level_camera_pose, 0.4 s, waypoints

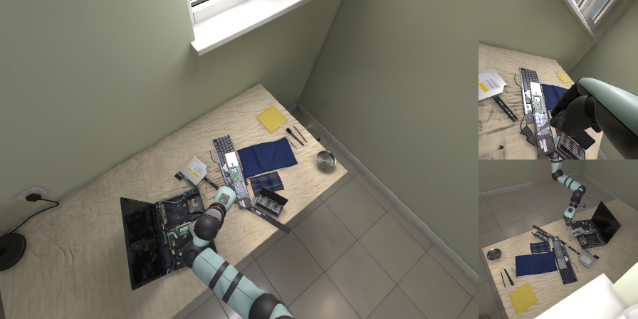R -62 809 161, 5 99 12, 37 -13 92, 0, tips 16 39 124, 21 53 126, 5 53 125, -12 43 55, -28 40 51. Base. Camera 1777, 0 93 38, 100 0 0
R484702290505599512537487592000t500500500i500500500m500500500r500500500l500500500 B500500500

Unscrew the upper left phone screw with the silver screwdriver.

R484702290505599513537487592000t502513496i499490496m500495498 B507571500
